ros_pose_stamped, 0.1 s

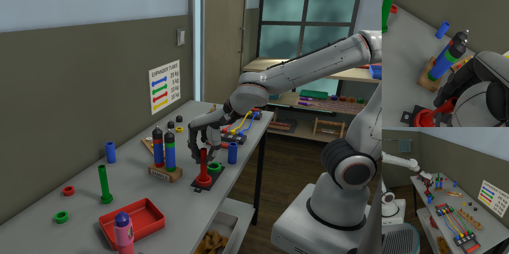R 430 207 99, 4 2 -100, 100 6 4, 9, tips 22 49 176, 33 76 177, 9 81 177, -15 61 80, -31 59 73. Base. Camera -73 828 567, 61 -68 -41, -75 -66 -1
pose: {position: {x: 0.4299, y: 0.2068, z: 0.0989}, orientation: {x: 0.684, y: 0.729, z: 0.023, w: 0.008}}
gripper: {position: 0.0088}
thumb: {thumb_x: 0.0216, thumb_y: 0.0485, thumb_z: 0.1760}
index: {index_x: 0.0332, index_y: 0.0758, index_z: 0.1770}
middle: {middle_x: 0.0090, middle_y: 0.0814, middle_z: 0.1767}
ring: {ring_x: -0.0147, ring_y: 0.0607, ring_z: 0.0795}
little: {little_x: -0.0314, little_y: 0.0594, little_z: 0.0726}
base: {forward: 0.0000, left: 0.0000, turn_left: 0.000}

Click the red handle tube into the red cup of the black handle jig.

pose: {position: {x: 0.4287, y: 0.2040, z: 0.0864}, orientation: {x: 0.685, y: 0.728, z: 0.018, w: 0.007}}
gripper: {position: 0.0000}
thumb: {thumb_x: 0.0249, thumb_y: 0.0834, thumb_z: 0.1620}
index: {index_x: 0.0300, index_y: 0.0612, index_z: 0.1709}
middle: {middle_x: 0.0080, middle_y: 0.0661, middle_z: 0.1700}
ring: {ring_x: -0.0150, ring_y: 0.0609, ring_z: 0.0790}
little: {little_x: -0.0307, little_y: 0.0594, little_z: 0.0726}
